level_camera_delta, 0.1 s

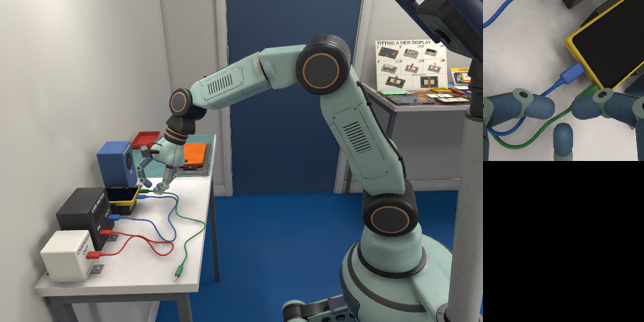R -248 465 719, -43 88 -22, -46 0 89, 18, tips 0 -17 133, 14 8 133, -15 8 132. Base. Camera 516, -1 47 88, 100 2 0

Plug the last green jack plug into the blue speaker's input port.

R518485485503485500499t500501500i500500500m501500500 B500500500
